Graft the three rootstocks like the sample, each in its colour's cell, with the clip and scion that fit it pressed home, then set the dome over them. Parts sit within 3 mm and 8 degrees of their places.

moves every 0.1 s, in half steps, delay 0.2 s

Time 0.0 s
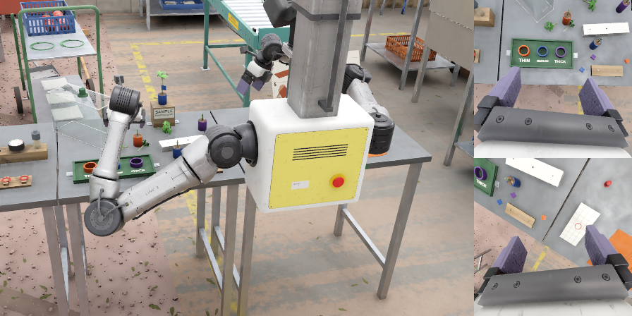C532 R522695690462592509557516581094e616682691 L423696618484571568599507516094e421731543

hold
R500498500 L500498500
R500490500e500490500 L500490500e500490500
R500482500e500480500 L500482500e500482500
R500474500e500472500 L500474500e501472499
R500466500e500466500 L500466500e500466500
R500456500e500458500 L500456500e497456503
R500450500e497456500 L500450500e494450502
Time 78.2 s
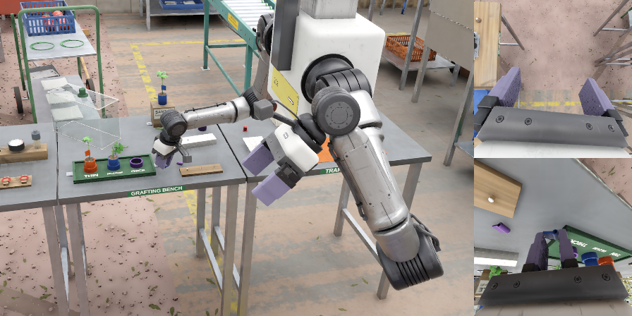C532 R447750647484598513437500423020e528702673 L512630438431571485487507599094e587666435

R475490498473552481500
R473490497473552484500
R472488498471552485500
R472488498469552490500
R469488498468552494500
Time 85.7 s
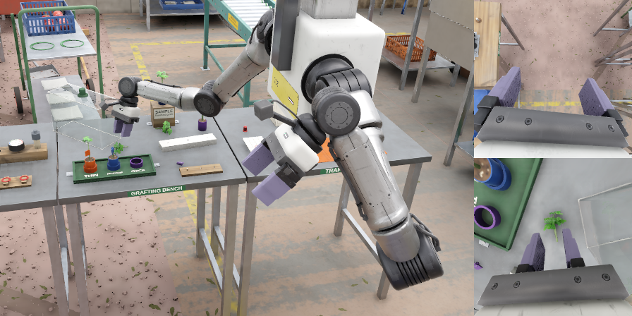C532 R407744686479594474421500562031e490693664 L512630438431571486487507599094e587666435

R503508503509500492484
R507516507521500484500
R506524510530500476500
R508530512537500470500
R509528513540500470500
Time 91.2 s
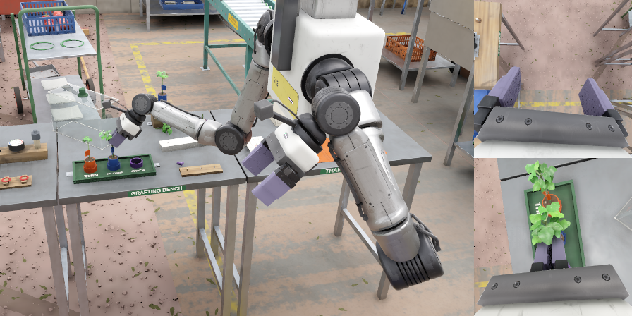C532 R405734651438577483473500596003e509710628 L512630438431571486487507599094e587666435

R499504499498500504500
R499506499496500514500
R500506500494500524500
R504502502491500532500
R506500500491500535500
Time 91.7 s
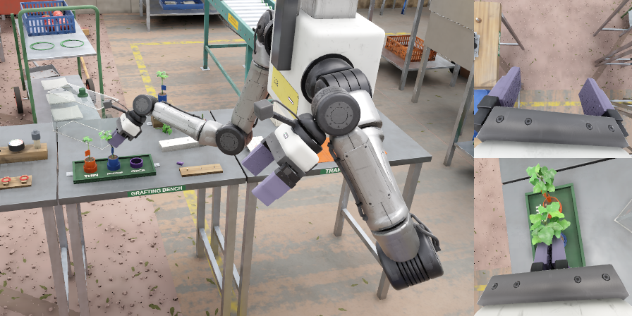C532 R405735650432571481473500596003e512711627 L512631438431571486487507599094e587666435

R506502500489500533500
R506502500491500529500
R503500503494500521500
R503500503496500511500
hold
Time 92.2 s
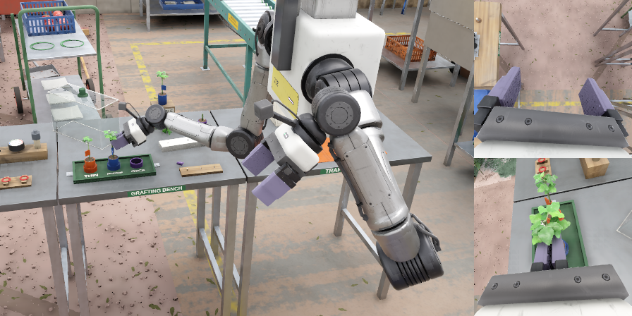C532 R406735651415547476473500596003e520713627 L512630438431571486487507599094e587666435

hold
hold
R500502500
R500506500
R500508500
R500508500
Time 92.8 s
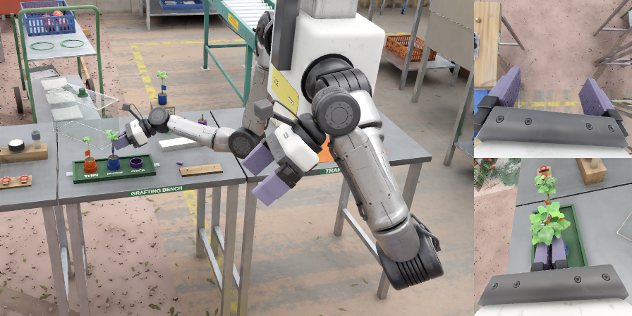C532 R406736651413544476473500596003e520713627 L512630438431571486487507599094e587666435

R500506500
R500506500e504502507
R500506500
hold
R501500499
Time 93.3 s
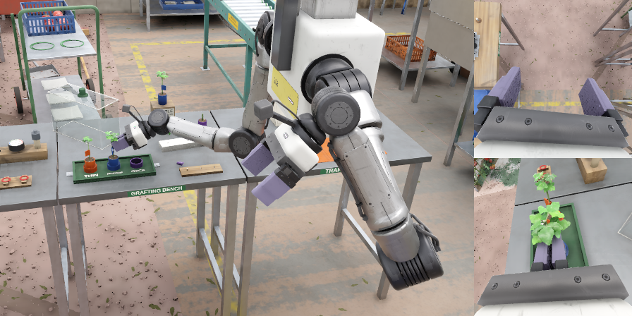C532 R406737651413543476473500596003e521713629 L512631438431571486487507599094e587666435

hold
R500500500500500500500
hold
hold
hold
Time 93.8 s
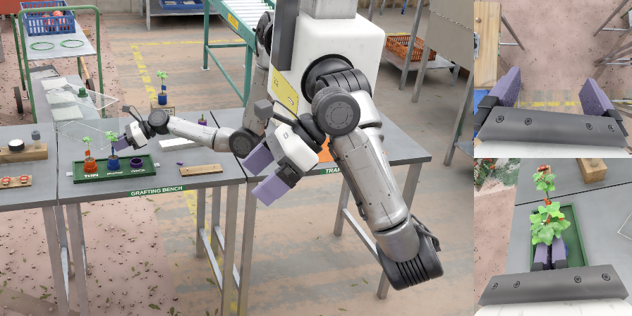C532 R406737651413544476473500596003e521713629 L512630438431571486487507599094e587666435

R501500499500500500540
R501500499500500500540
R501500499500500500540
R500500500500500500540
R500500500500500500540
R500500500500500500534
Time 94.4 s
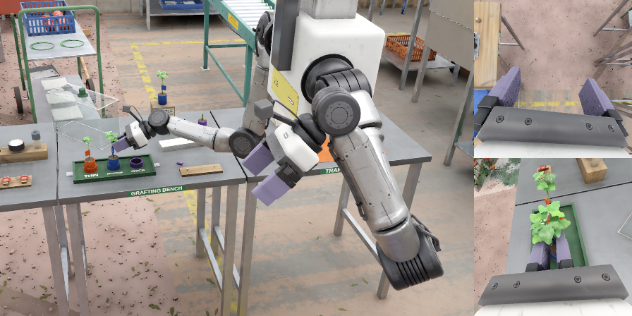C532 R406737651413544476473500596022e521713628 L512630438431571486487507599094e587666435

hold
hold
hold
hold
R508500503
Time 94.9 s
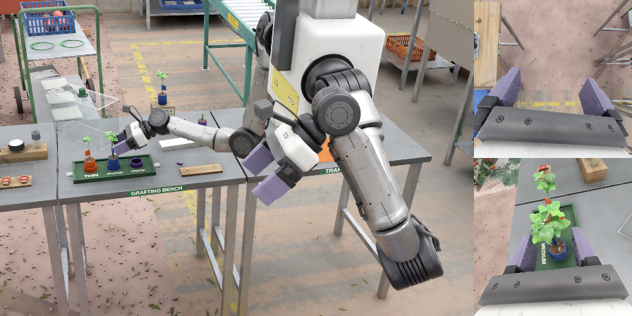C532 R406737651413544476473500596056e521713628 L512630438431571486487507599094e587666435

R529498509
R546496516501502499500
R549496526501506499500
R551498540500512497500
R559498560501520492500
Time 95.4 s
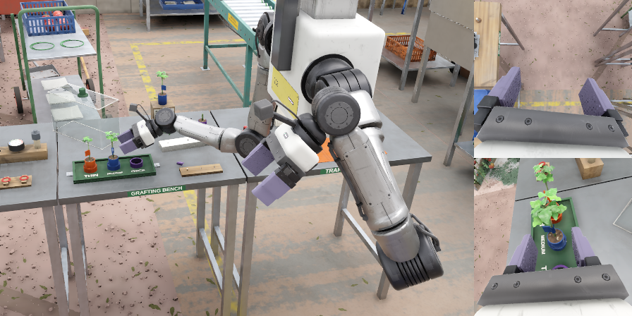C532 R415736654413544478475500597056e528714628 L512630438431571486487507599094e587666435

R568500576502528487500
R574500590502532487500
R576502595501536486500
R576502598500536484500
R578500597498536486500
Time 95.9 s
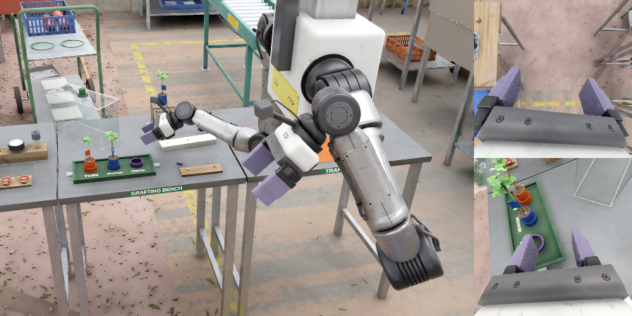C532 R434736675416554501502500600056e538714626 L512630438431571486487507599094e587666435

R579500598498538486500
R581502597498538486500
R579502595495536486500e506500516
R579500595495536486500e503500524
R581500597495538486500e496500525
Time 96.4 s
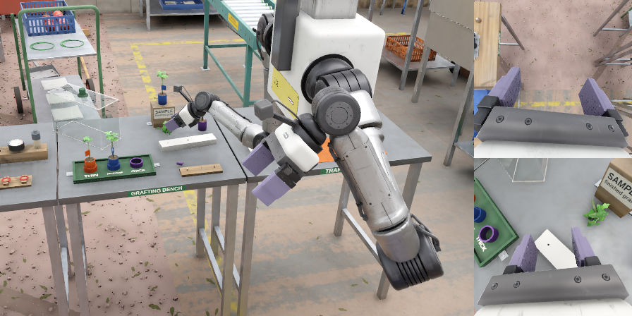C532 R456736702429565527535501593056e541714628 L512630438431571486487507599094e587666435

R579500595494538487500e469500517
R578500591492536488500e451500514
R569500581492532488500e446498518
R553500563495524491500e463498522
R534502539496516496500
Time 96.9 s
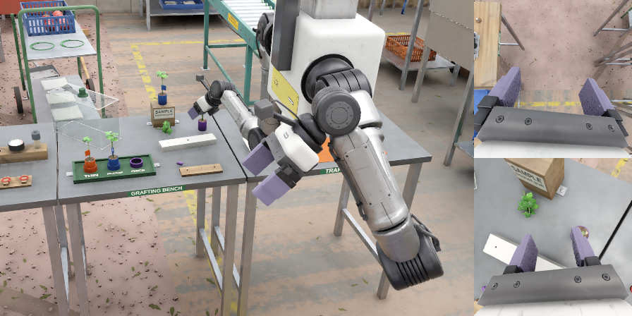C532 R478736727449575543565500576056e534714633 L512630438431571486487507599094e587666435

R515502516497508497500
hold
hold
hold
R496514504
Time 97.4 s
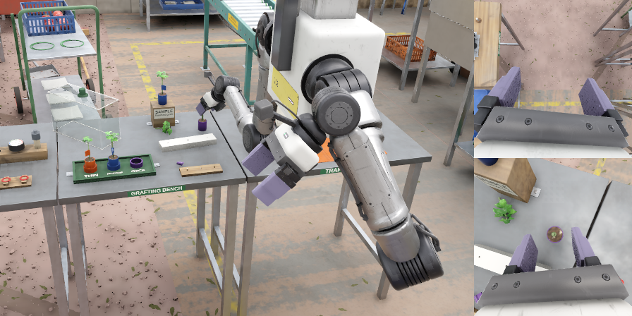C532 R482736732454577545570500571056e531714636 L512630438431571486487507599094e587666435

R491530508
R490536509
R490536509
R490536509
R488536508
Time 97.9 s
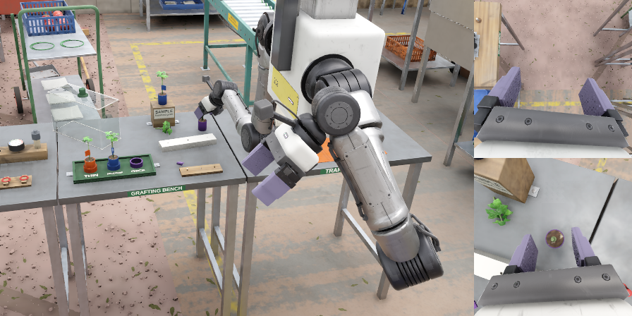C532 R480744734454577545570500571056e530714637 L512630438431571486487507599094e587666435

R490532506
R493524507
R496516504
R497510503
hold
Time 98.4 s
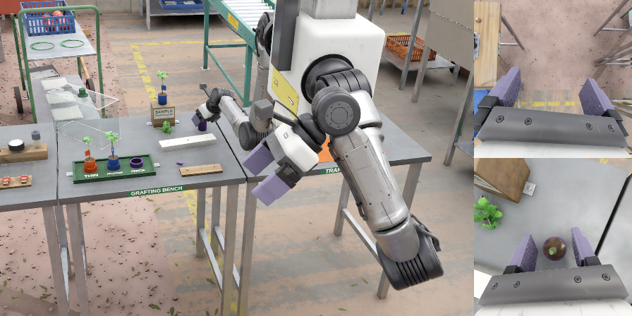C532 R478752736454577545570500571056e528713639 L512630438431571486487507599094e587666435

hold
hold
R500502500500500500476
hold
R500500500
hold
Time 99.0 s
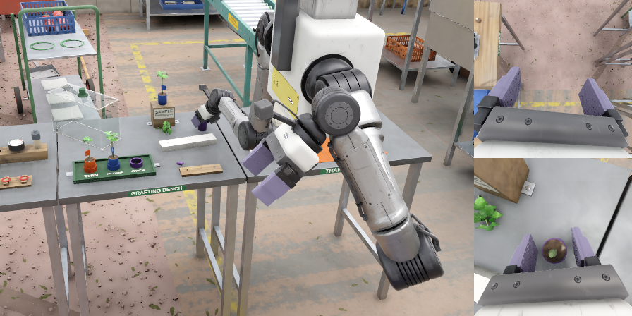C532 R477752736454577545570500571056e528713639 L512630438431571486487507599094e587666435

hold
hold
hold
hold
R499490499e507500502
R500470497
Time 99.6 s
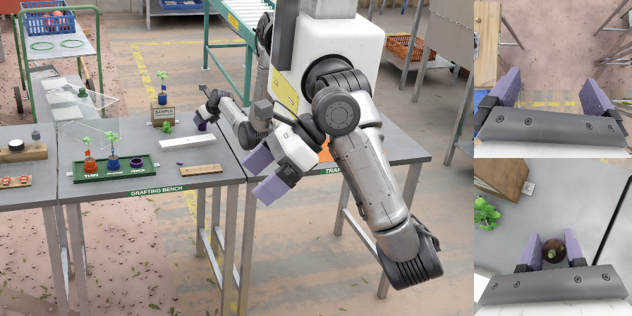C532 R477752736454577545570500571035e528713639 L512630438431571486487507599094e587666435

R492460488500496500500
R476466467500490500500
R457474442500484500500
R441480418500478500500
R432484405500474500500e499502453
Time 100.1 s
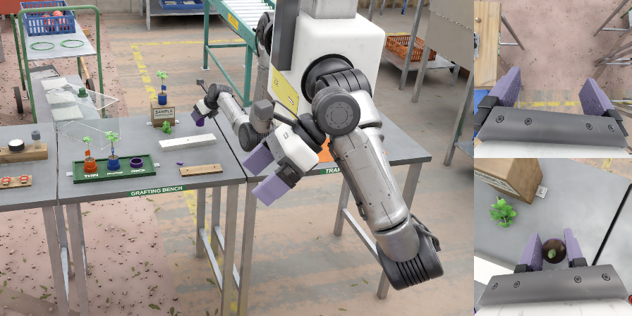C532 R472744729451577542565500576035e528714635 L512631438431571486487507599094e587666435

R430486399500472500500
R431488401500470500500
R430490399499470501500
R428490398499472501500
R430494399500472500500e489496464
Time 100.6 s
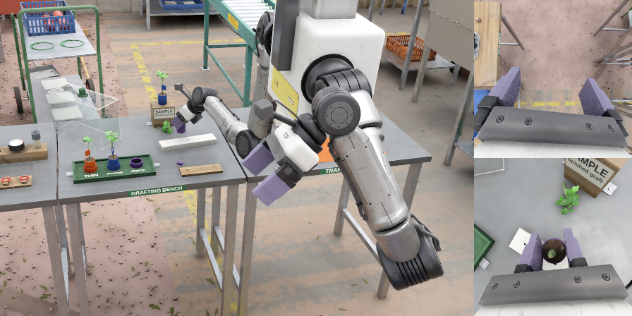C532 R453740702442577527543500591035e526714622 L512630438431571485487507599094e587666435

R428496398500470500500e491494468
R431496401500472500500e485494468
R431498398499472501500
R431500398499472501500
R440504411500474500500
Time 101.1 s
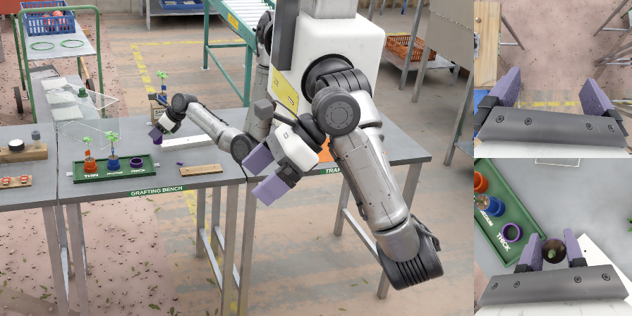C532 R434739674437577511517500599035e521712612 L512631438431571485487507599094e587666435

R453508432500480500500
R467512454500486500500
R479518468500490500500
R488520481
R495512491
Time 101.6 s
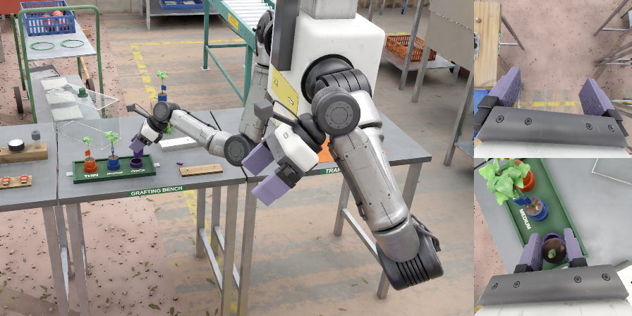C532 R422742657436577500499500600035e517710608 L512630438431571485487507599094e587666435

R499506499
R500504503
hold
hold
hold
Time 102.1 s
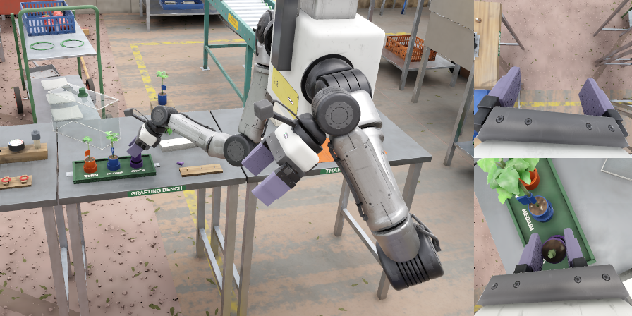C532 R421744656436577500499500600035e517710608 L512630438431571486487507599094e587666435

R500502500
R500504500
R500506500
R500506500
R500508500
R500508500
R500508500
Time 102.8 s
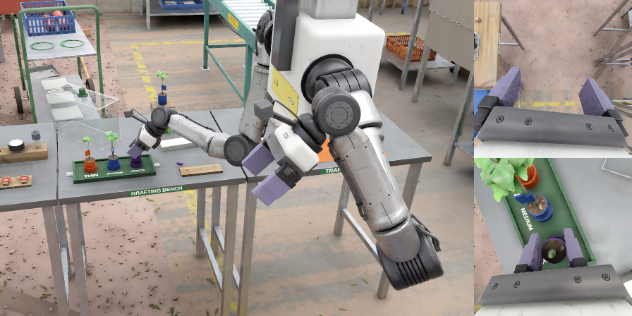C532 R421745656436577500499500600035e517710608 L512630438431571486487507599094e587666435

R500508500
R500510500e505502509
R500510500
R501512501
R500512500
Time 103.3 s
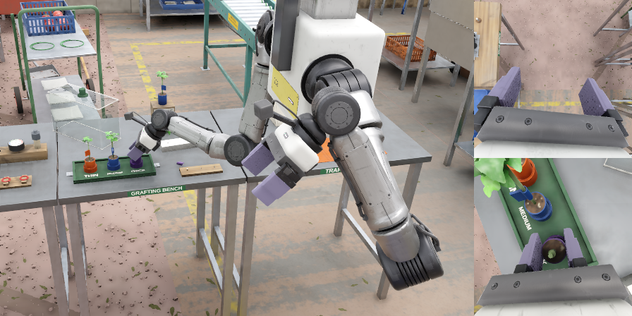C532 R421748656436577500499500600035e518710609 L512630438431571486487507599094e587666435

R500510500
R500508500
hold
hold
R500502500500500500512
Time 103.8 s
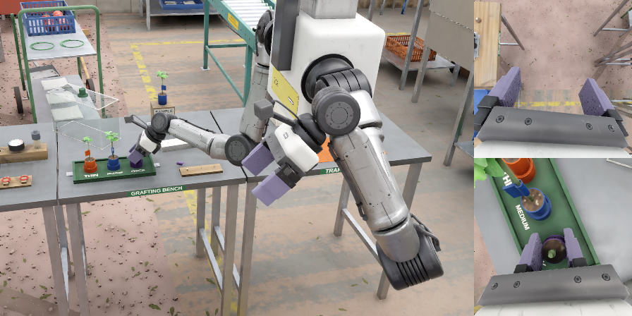C532 R421750656436577499499500600035e518711610 L512630438431571486487507599094e587666435

hold
hold
hold
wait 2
R503494500
R510474499
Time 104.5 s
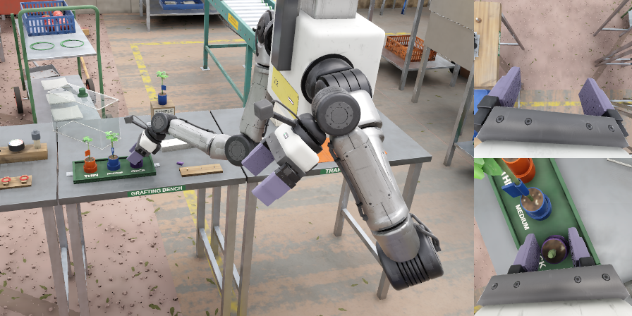C532 R421750656436577499499500600047e518711610 L512630438431571486487507599094e587666435

R516458500500496500500
R520454498499488496500
R524458500501480492500
R527468500502468487500
R526480499504460483500
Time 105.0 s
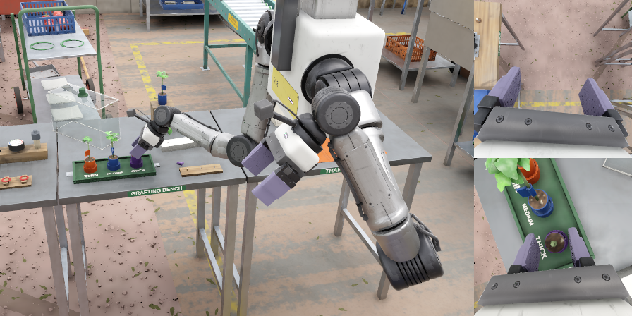C532 R425741655438578496493500600047e520711610 L512630438431571486487507599094e587666435

R521488500504462483500
R520492501504464486500
R525498502507454483500e506506561
R532502503510446481500e508504573
R534504505512442481500
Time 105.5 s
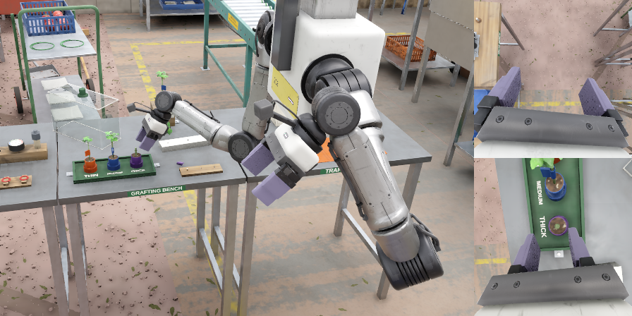C532 R431737655454586480459500591047e521713624 L512630438431571486487507599094e587666435

R535506504515440481500
R535508504518440484500
R534508508519440486500
R534508508521442487500
R532508509522442491500
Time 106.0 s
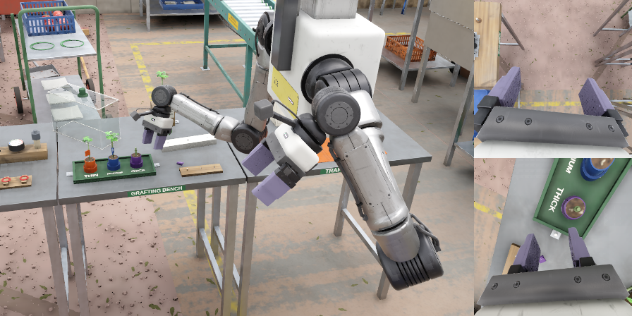C532 R442739657486596476413499550047e524712642 L512630438431571486487507599094e587666435

R532510509522440494500
R532510509523440496500
R531510510523442499500e532484560
R528510510523442501500
R528510510522442504500
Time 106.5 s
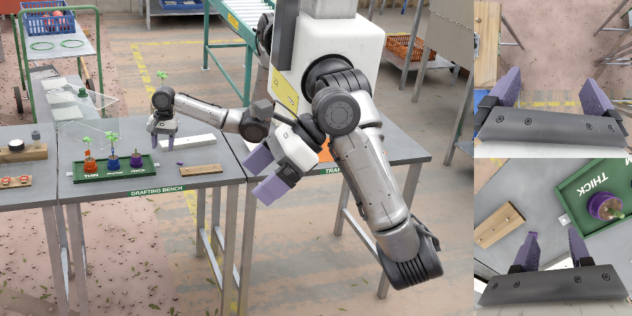C532 R450741659500600495400500495047e531709658 L512630438431571486487507599094e587666435

R528510510522442507500
R526510509522440510500
R525510510522442513500
R524508509519442515500
R524508506517440517500
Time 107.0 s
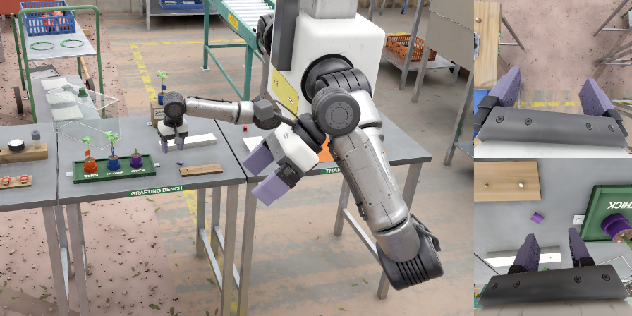C532 R457744662491599513416500446047e543703672 L512630438431571486487507599094e587666435

R524510506516442518500
R521510506513446518500e545454554
R517506504508456515500
R511502501505470512500
R504500499501486507500
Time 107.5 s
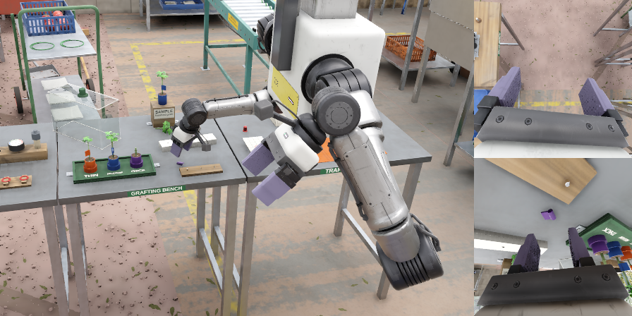C532 R463746663467593517455500411047e555692686 L512630438431571486487507599094e587666435

hold
R499500501500500500500
hold
R499506501500500500489
R494520502
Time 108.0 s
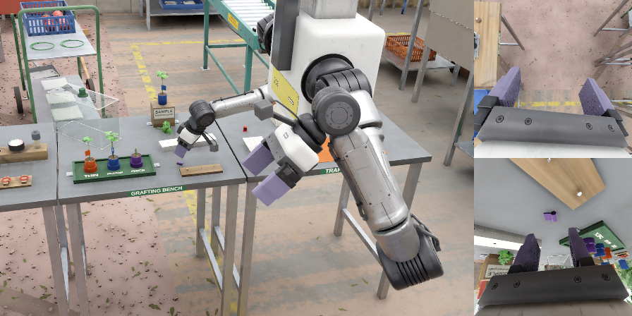C532 R464746663462591515464500407047e556690687 L512630438431571486487507599094e587666435

R491532505
R488536505
R488536505500502500500
R490530504
R494524502
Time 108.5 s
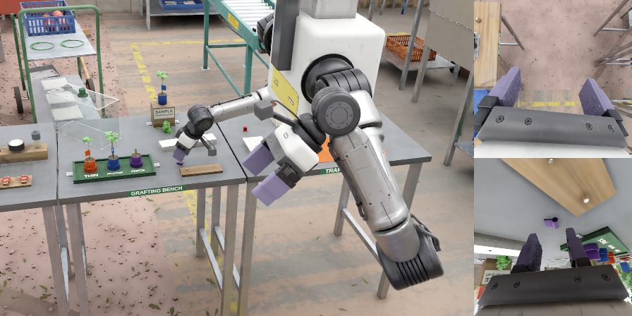C532 R462753664462591515464500407036e554693685 L512630438431571486487507599094e587666435

R494516502
R497510503
hold
hold
R500502500500500500480
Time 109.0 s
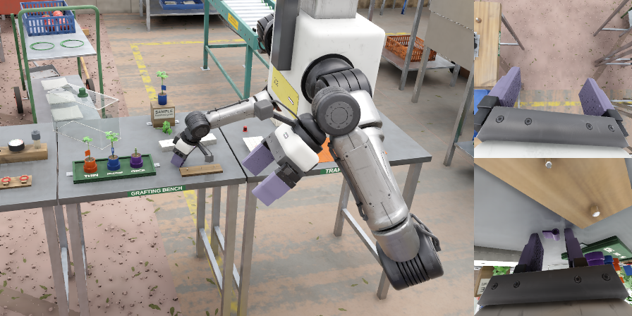C532 R460758665462591515463500407036e553694684 L512630438431571486487507599094e587666435

hold
hold
hold
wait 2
R500496500499500499500
R499478499499494496493
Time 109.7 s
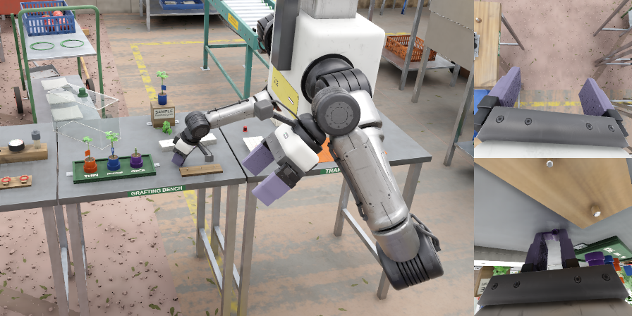C532 R460758665462591515463500407022e553694684 L512631438431571486487507599094e587666435

R496462496499484493504
R489466494497466484500
R486480491494450476500
R484486490497444473500
R484490490499442472500
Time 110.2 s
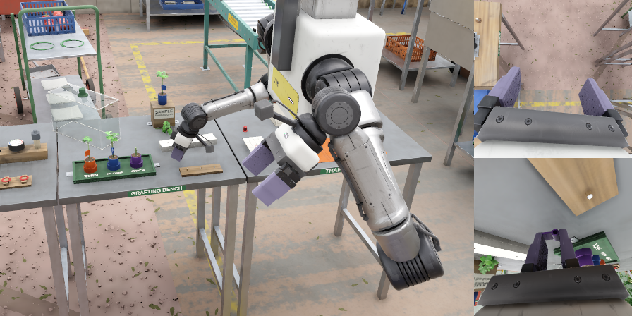C532 R459752664471595505487501401022e545687694 L512630438431571486487507599094e587666435

R486492491502442472500
R486490493505442472500
R485490495509442474500
R485490495512442474500
R485492495516442475500
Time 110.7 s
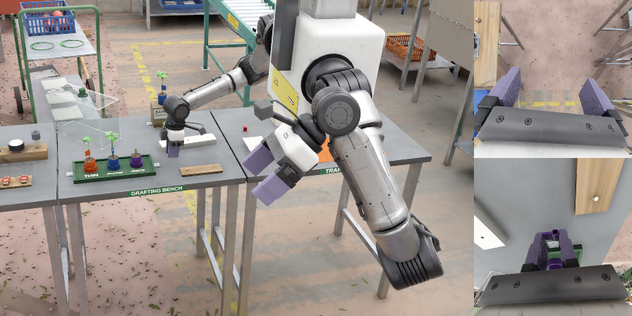C532 R455749662497600499541500409022e524678701 L512630438431571486487507599094e587666435

R483490496518442478500
R482490497520442480500
R482490497521442481500
R482490497524442484500
R480490499525442489500
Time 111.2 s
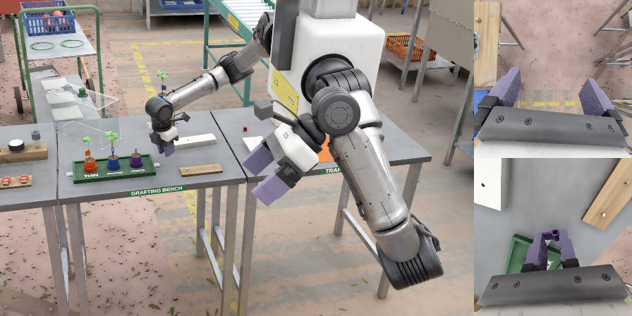C532 R450746661513597519583500445022e508677697 L512630438431571485487507599094e587666435

R477488499527442492500
R476488497527442495500
R476488497527442497500
R476488497528442499500
R475488498528442502500
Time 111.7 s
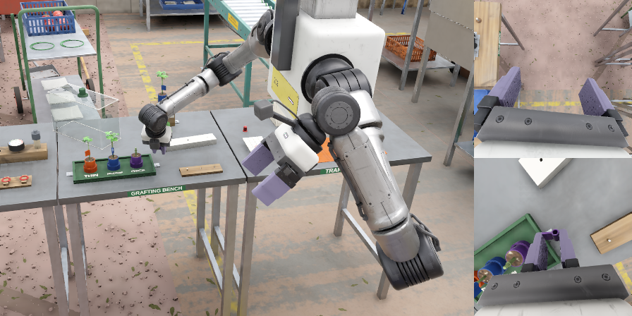C532 R444743660501588548600500498022e499677692 L512630438431571485487507599094e587666435

R472488495527444506500
R472488495525442510500
R472488493525442513500
R472486493523442517500
R471488491522442518500
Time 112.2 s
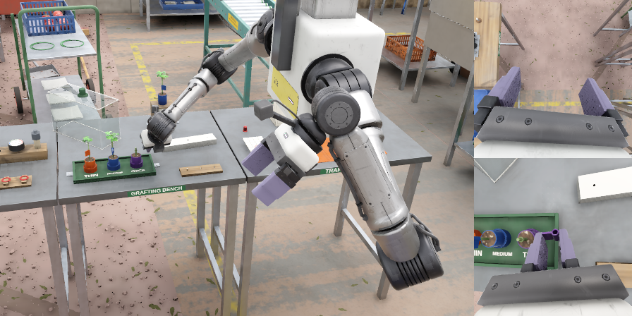C532 R436740659465572560586500551022e495674693 L512630438431571486487507599094e587666435

R472488490520442520500
R472486487517442522500
R471488485513442523500
R472496487511446522500
R478508490509458519500
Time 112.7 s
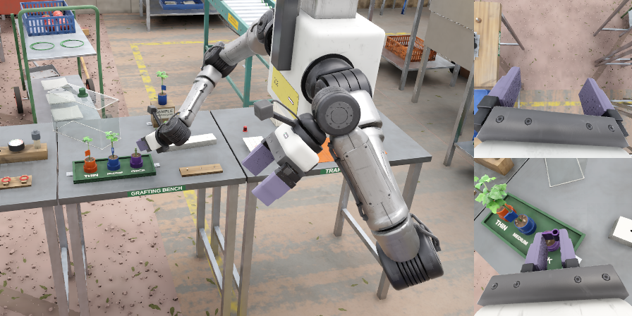C532 R428736656424551540546500589022e497669698 L512630438431571486487507599094e587666435

R486514493503472513500
R495512497
R497508500500498503500
R499506501
R500504500500500500500
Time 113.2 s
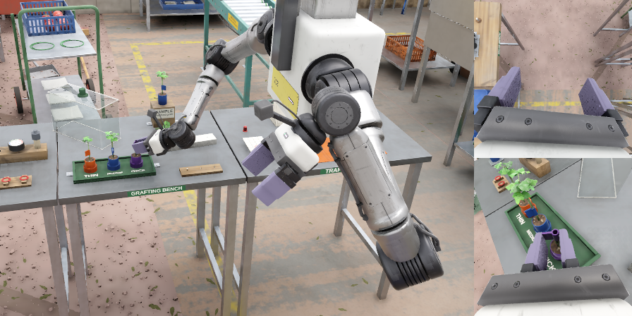C532 R425739654412541523525500597022e498669699 L512630438431571486487507599094e587666435

hold
R500500500
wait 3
R499502499
R497504500503500500500
hold
R500504500
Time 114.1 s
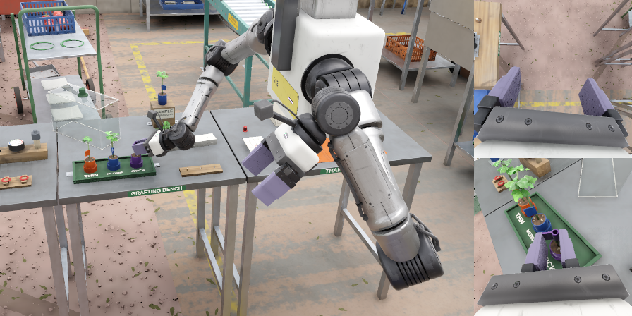C532 R425740654412541523525499597022e498669698 L512630438431571486487507599094e587666435

hold
R500504500
R500504500
R500504500
R500506500
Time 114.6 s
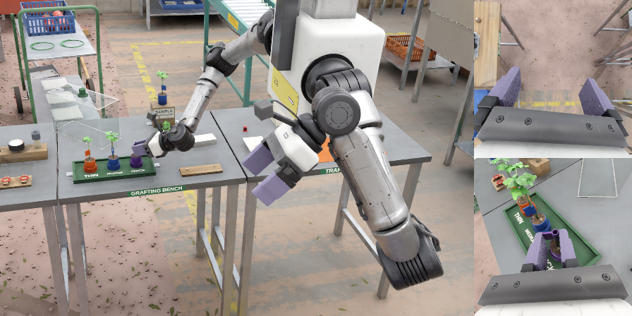C532 R425741654412541523525499597022e498670698 L512630438431571486487507599094e587666435

R500506500
R501506499
R500508500
R500508500
hold
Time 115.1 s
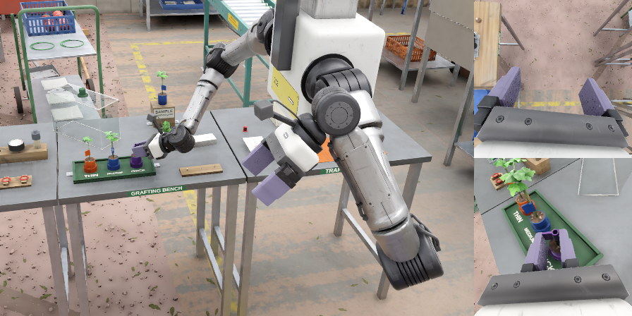C532 R425742654412541523525499597022e498671697 L512630438431571486487507599094e587666435

R500504500
R500506500
hold
R500500500500500500500
hold
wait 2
